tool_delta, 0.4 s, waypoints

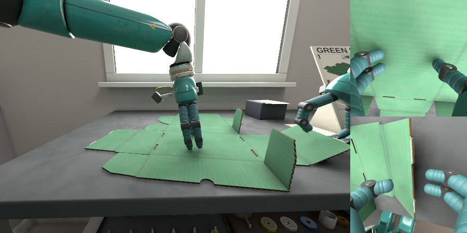R 323 119 298, -42 91 6, 90 43 -13, 42, tips 0 -29 129, 12 30 134, -12 29 134. L 48 133 338, 20 98 -5, 10 3 99, 71, tips 0 45 144, 12 -44 145, -12 -43 145. Base. Camera 152, 0 23 97, 100 0 0

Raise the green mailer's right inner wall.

R501468533500501499499t500500500i500498498m500499496 L503500513497500500501t500500501i500498502m500500501 B500500500
